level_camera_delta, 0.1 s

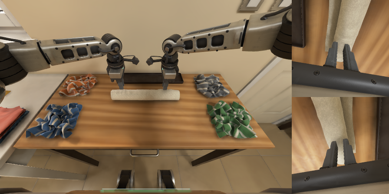R 99 374 391, 0 100 0, -1 0 100, 14. L -127 372 393, 0 100 0, 1 0 -100, 14. Base. Head 0 50. Camera 1253, 0 76 65, 100 0 0

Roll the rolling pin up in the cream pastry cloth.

R500500475500500500500 L500500475500500500500 E500499
